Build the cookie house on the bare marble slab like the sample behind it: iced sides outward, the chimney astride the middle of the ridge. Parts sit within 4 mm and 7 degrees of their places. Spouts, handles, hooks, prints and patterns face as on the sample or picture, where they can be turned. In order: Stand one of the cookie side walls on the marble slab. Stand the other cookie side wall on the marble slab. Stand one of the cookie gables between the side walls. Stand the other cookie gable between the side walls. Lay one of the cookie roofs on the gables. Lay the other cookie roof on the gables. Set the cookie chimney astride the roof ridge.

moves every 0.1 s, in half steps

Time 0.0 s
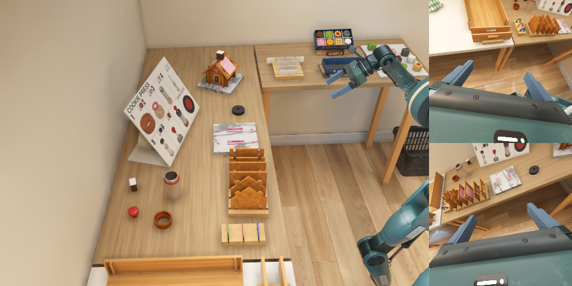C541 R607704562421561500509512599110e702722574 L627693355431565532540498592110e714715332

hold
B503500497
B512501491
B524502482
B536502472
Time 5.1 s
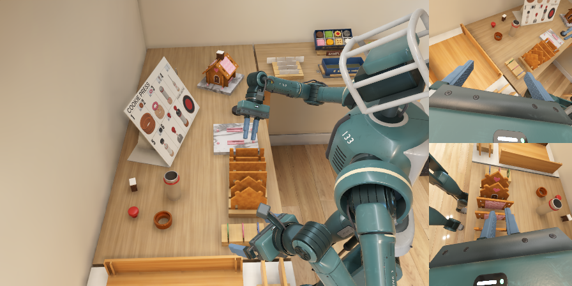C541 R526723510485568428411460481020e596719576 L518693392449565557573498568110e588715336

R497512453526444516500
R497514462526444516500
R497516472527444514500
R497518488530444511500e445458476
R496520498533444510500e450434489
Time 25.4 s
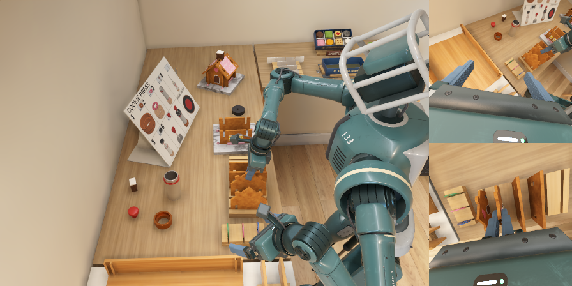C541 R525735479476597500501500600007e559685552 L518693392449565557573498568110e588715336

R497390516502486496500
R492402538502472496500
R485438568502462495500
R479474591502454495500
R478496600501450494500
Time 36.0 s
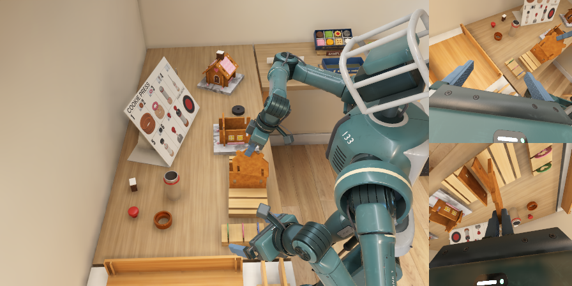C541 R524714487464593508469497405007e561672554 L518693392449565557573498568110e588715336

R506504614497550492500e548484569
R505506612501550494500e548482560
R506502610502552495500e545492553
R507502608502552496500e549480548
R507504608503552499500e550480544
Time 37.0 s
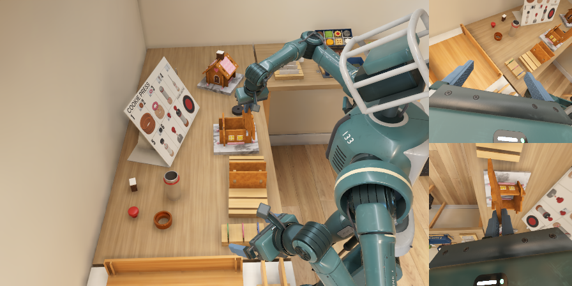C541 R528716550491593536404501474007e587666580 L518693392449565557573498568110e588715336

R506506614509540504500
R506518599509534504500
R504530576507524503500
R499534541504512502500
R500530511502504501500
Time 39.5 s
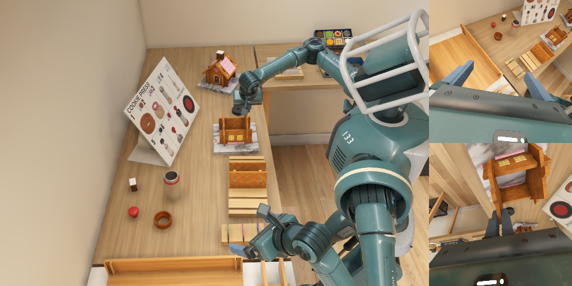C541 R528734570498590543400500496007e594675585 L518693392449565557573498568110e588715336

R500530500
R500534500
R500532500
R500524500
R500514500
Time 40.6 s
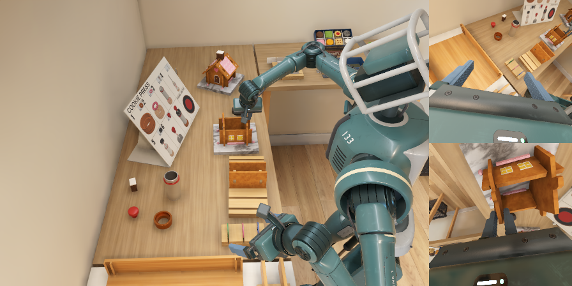C541 R528743571498590543400500496019e593679585 L518693392449565557573498568110e588715336

hold
hold
hold
R500478496e497484497
R500454489500496500500
R500432470496484498500
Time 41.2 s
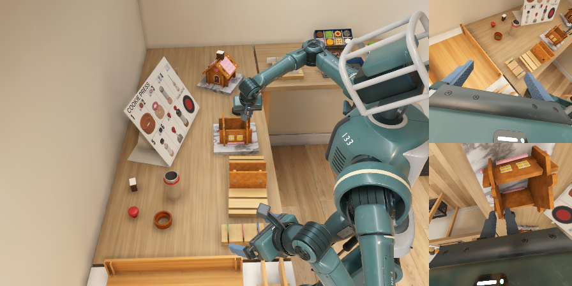C541 R528738569498590543400500495020e593676585 L518693392450565557573498568110e588715336

R499426447493472497500
R499456423492456494500
R497490407490444493500
R496508406489438495500
R496510411490436498500
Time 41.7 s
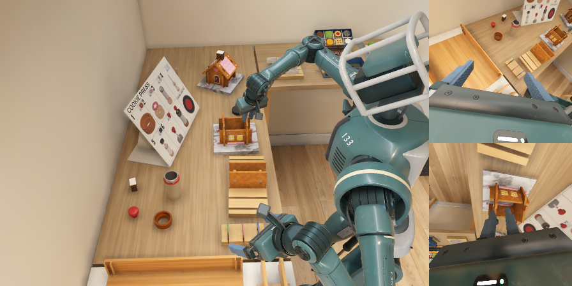C541 R527729548485594531412502452020e590672583 L518693392449565557573498568110e588715336

R497510413493436501500
R499510414495434502500e485500494
R498508416496436505500e483498490
R496508415499436508500
R497510409502436510500
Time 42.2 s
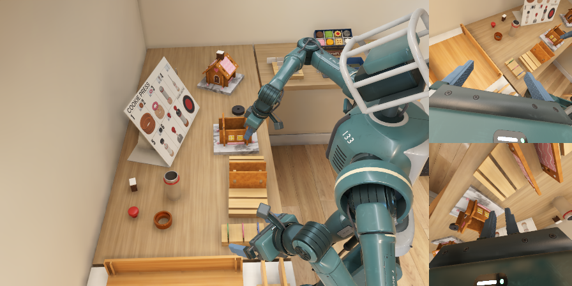C541 R527731524468594513457498410020e585673580 L518693392449565557573498568110e589715336

R496510406502440510500
R494522414502448510500
R493534431502460510500
R495536463502478505500
R496532489
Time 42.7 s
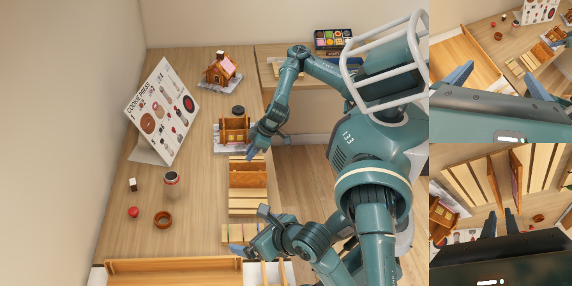C541 R526738504458591499499499400020e576677574 L518693392449565557573498568110e589715336

R497516501
R499504502500500500500
hold
hold
R499512502
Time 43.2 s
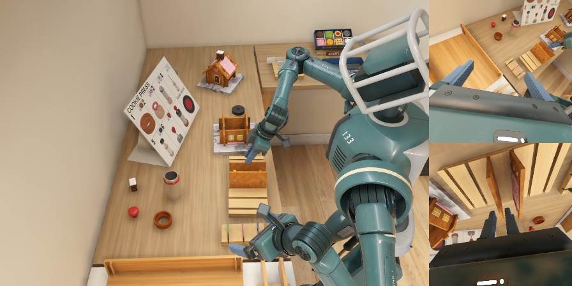C541 R525741504458591499499499400020e576678574 L518693392449565557573498568110e588715336

R499526502501500503500
R497534501
R496534500
R495530502
R496520500
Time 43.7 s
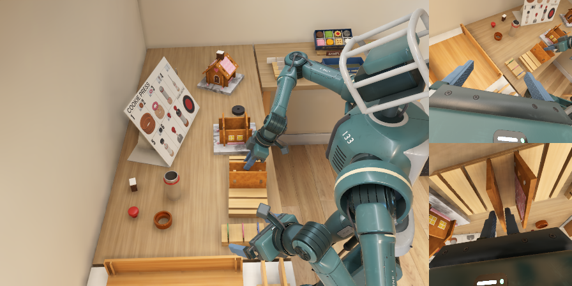C541 R524749504457590500499499400020e576683573 L518693392449565557573498568110e588715336

R498510499
hold
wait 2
R500500500500500500488
hold
hold
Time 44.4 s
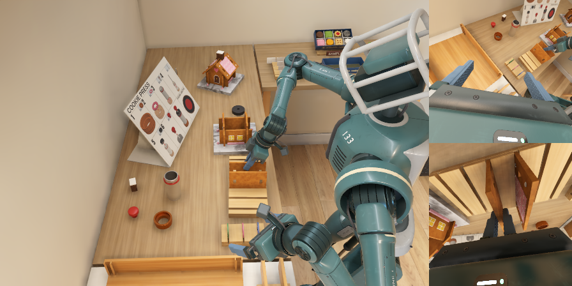C541 R524750504457590500499499400008e575684573 L518693392449565557573498568110e589715336

hold
hold
hold
R500480500
R500454500e504468502
R500422500e505450502
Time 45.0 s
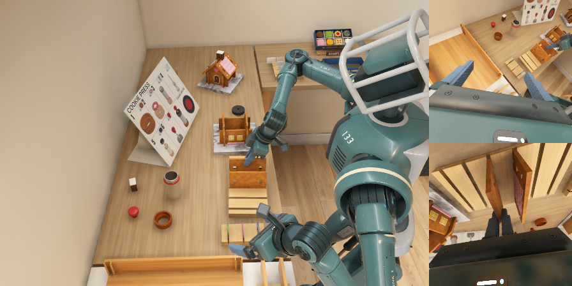C541 R524743504457590500499499400007e576680573 L518693392449565557573498568110e588715336

R501398503501498498500
R500386515506498501500
R498390530514500502500
R493404556521498503500
R488422582525498502500
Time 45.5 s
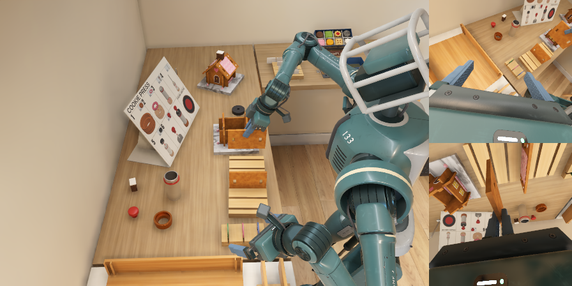C541 R523714514455589510501512401007e581664575 L518693392449565557573498568110e589715336

R486446605527498503500
R486468616530498502500
R485482618531500503500
R484490620532500501500e546498525
R486500621533500499500e541502520
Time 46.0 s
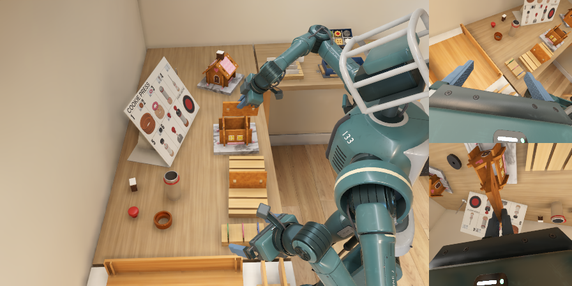C541 R518707547453581535502540408007e594662583 L518693392449565557573498568110e589715336

R485508618532500501500
R485524614530500500500
R486542610531500499500
R488562595529500498500
R491578579525502498500
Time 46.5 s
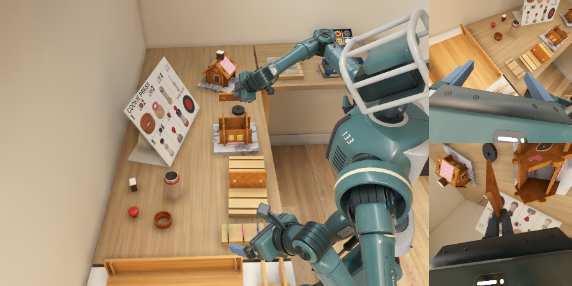C541 R515719577454569557503565424007e602668588 L518693392449565557573498568110e588715336

R493584551521502498500
R494578524513500499500
R496554498506500501500
R499532487
R501512487
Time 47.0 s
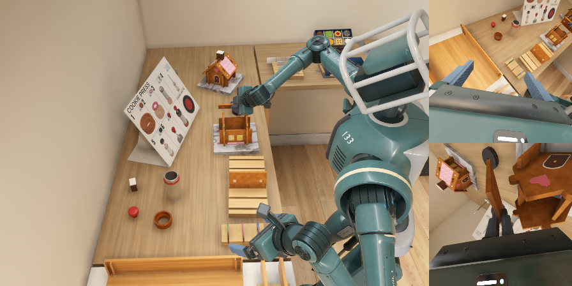C541 R514734580455564563503571430007e598675587 L518693392449565557573498568110e588715336

R501504494
hold
hold
R500508491501500498500
R498516484
R498518484
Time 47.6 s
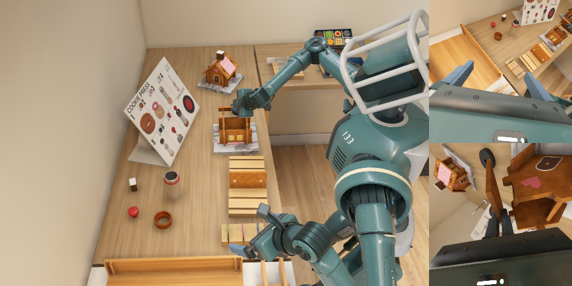C541 R514736578456564563503571430007e596675586 L518693392449565557573498568110e588715336

R500516485
R501512487
R500510489
R500508491
R501510492
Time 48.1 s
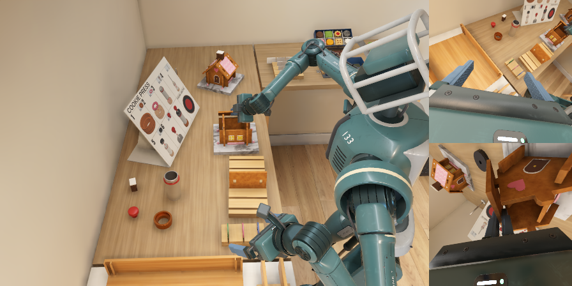C541 R514739575455564563503571430007e593677585 L518693392449565557573498568110e588715336

R501508494
R500506496
hold
hold
R500500500
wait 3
R500500500500500500513
hold
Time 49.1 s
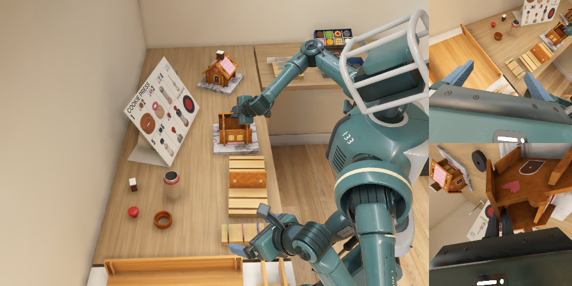C541 R514740574455564563503571430008e592677585 L518693392449565557573498568110e588715336

hold
hold
hold
hold
R509488489
R519474471499500497500
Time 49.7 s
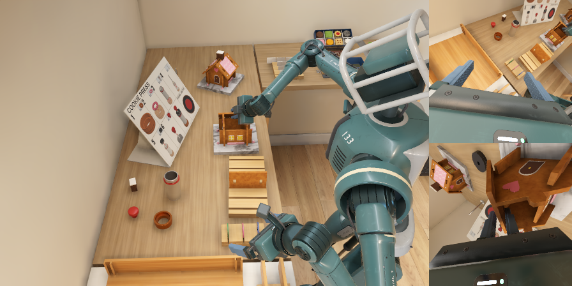C541 R515739573455564563503571430020e593677585 L518693392449565557573498568110e588715336

R529458445496502494500
R530452422489504491500
R511468402479508482500
R489490390473510477500
R480504388469512471500
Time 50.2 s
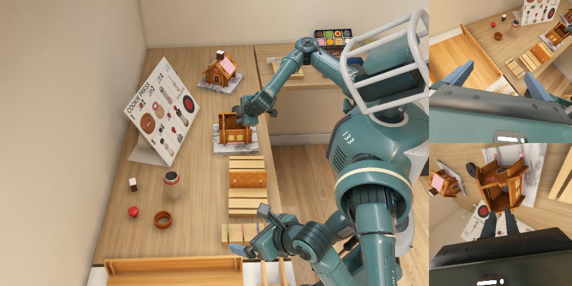C541 R519730550468577555507560420020e583672578 L518693392449565557573498568110e588715336

R479508390465514469500
R478508392464514469500
R477508394464514467500
R478504392464516467500
R478504392465516469500
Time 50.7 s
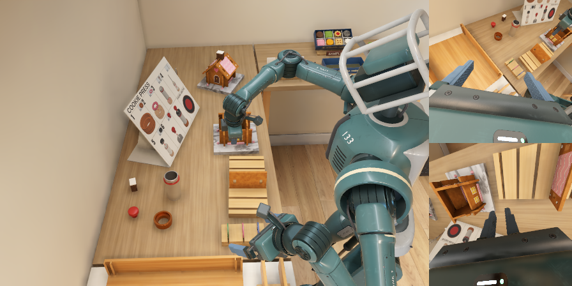C541 R513732520502596527508527404020e564675560 L518693392449565557573498568110e588715336

R477504389465514469500
R476506391469512471500
R480518408477510477500
R486530428483508484500
R492534464491504491500
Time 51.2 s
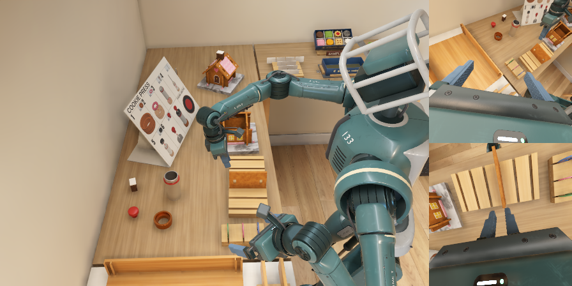C541 R507737493528596501501501400020e553683537 L518693392449565557573498568110e588715336

R498528490496502498500
R502518501
R501506503
hold
hold
hold
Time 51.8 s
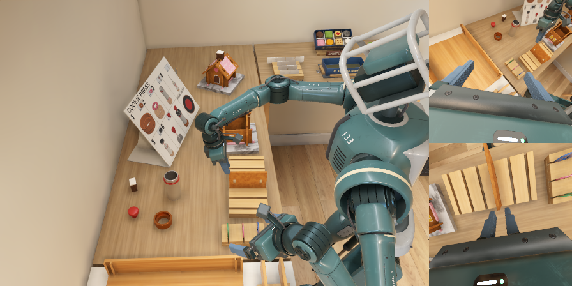C541 R507741492529596499500499400020e553685536 L518693392449565557573498568110e588715336

R501514503500502500500
R502530505497504501500
R505546504
R505558502500500500500
R504560500
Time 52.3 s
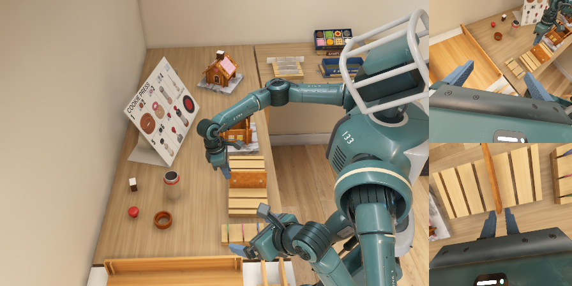C541 R508750493528596498498498400020e554690538 L518693392449565557573498568110e588715336

R505552498
R504538500
R502524501
hold
R500502500
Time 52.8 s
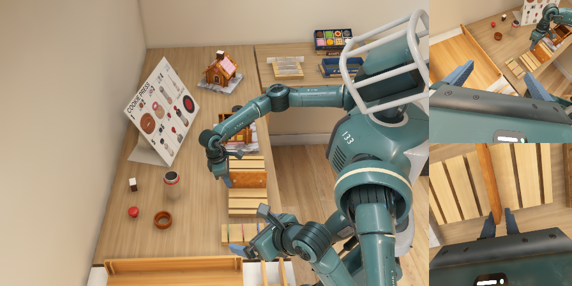C541 R509759492528596498498498400020e554695537 L518693392449565557573498568110e588715336

hold
hold
R500500500500500500488
hold
hold
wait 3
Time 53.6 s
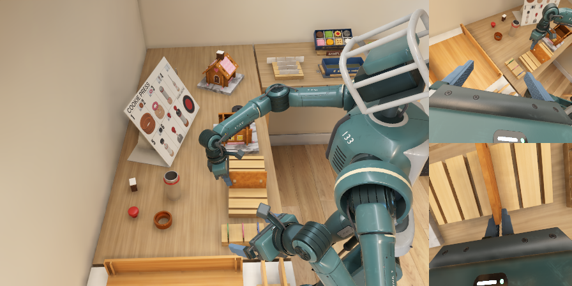C541 R509759493528596498498499400007e554695537 L518693392449565557573498568110e588715336

R501492498
R500486500
R500476500
R502464501500504500500
R504442506499520502500
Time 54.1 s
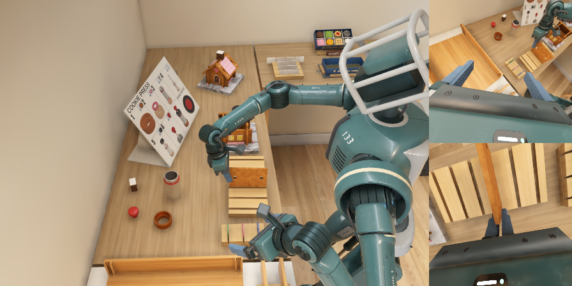C541 R509752492528596497495499400007e554692539 L518693392449565557573498568110e588715336

R506424516500538504500
R514434528500552504500
R518454539501562503500
R519472541499564502500
R519482541497566501500
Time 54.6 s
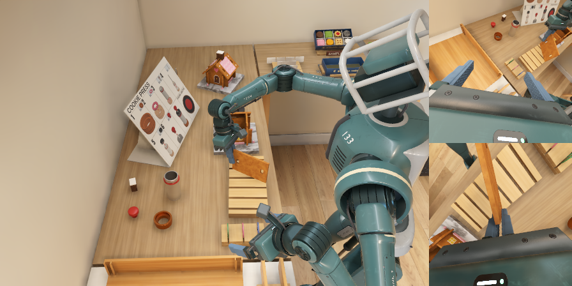C541 R513738502518597484444497417007e561686556 L518693392449565557573498568110e588715336

R519490541495568498500
R520494539493568495500
R518494539494566493500
R516494538492564492500e546498549
R517496536489564491500e551496549
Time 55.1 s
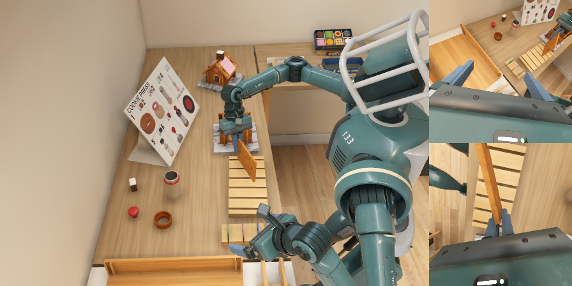C541 R518737513508595468405497468007e574686572 L518693392449565557573498568110e588715336

R517498536488566488500e554502546
R515498535489564486500
R515498535487564485500
R516498533484562482500
R517498536482562481500
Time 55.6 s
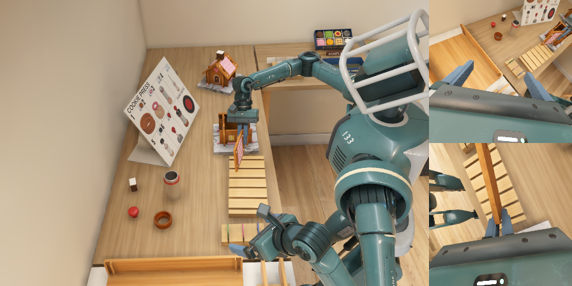C541 R522736523497589454405512528007e589688583 L518693392449565557573498568110e588715336

R517498536482560481500
R517498536481560479500
R516496538478560475500
R516498538476556474500
R517496540476554474500
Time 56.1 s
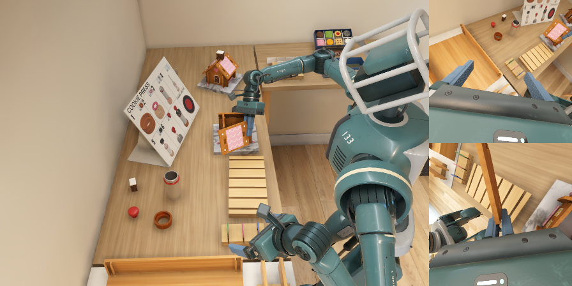C541 R527735533486580442440540569007e605689590 L518693392449565557573498568110e588715336

R520496544476554474500
R520498548473554473500
R521500551472550470500
R517508551475542473500
R511516549479536478500
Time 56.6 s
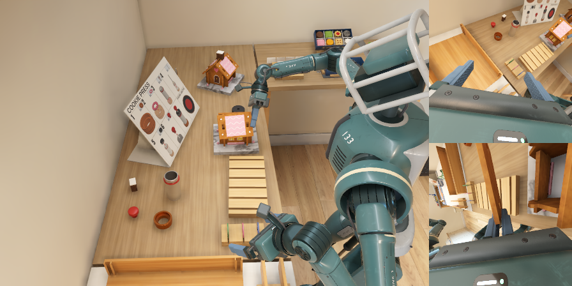C541 R532736547476569432489568573007e620689593 L518693392449565557573498568110e588715336

R506520540487522485500
R501520527
R500514511500500500500
hold
hold
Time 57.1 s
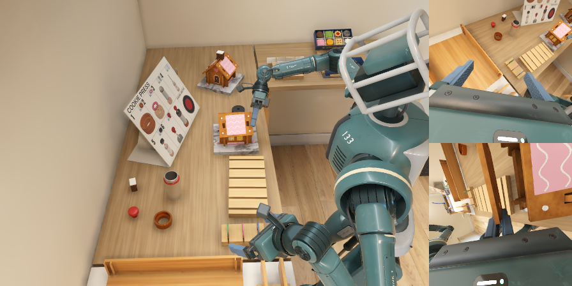C541 R533740552475568431497571571007e622690593 L518693392449565557573498568110e588715336

hold
R499508506501504503500
R499518513502506505500
R500520515502504505500
R500516515
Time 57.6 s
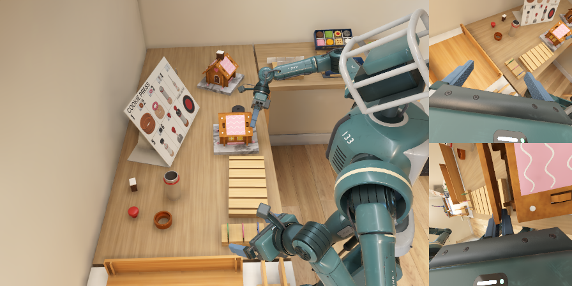C541 R533743555471568433497570572007e623691593 L518693392449565557573498568110e588715336

R501512513
R500510511
R500508509
R499508506
R499506506
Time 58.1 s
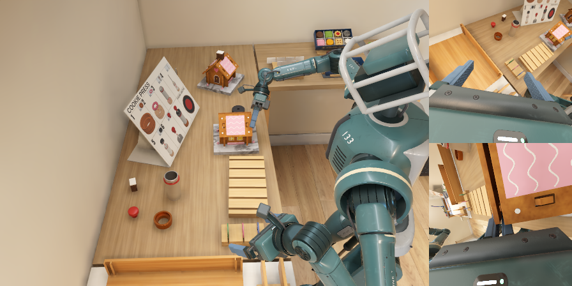C541 R533746557471568433497570572007e623691593 L518693392449565557573498568110e588715336

R500504504
hold
hold
R500500500500500500513
hold
hold
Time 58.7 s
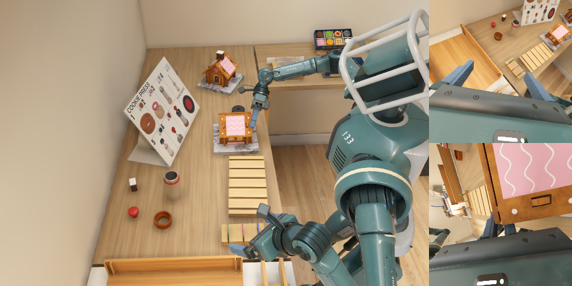C541 R533746558471568433497570572018e623692593 L518693392449565557573498568110e588715336

hold
hold
hold
R516492509
R535482520503502499500
R551472533518508499500
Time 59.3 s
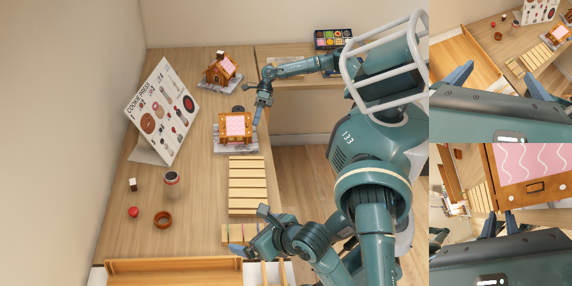C541 R538744561470570435498568573020e627690593 L518693392449565557573498568110e588715336

R559462544537516501500
R548456545550522500500
R529454543557524499500
R520454544560526498500
R520452544559526500500
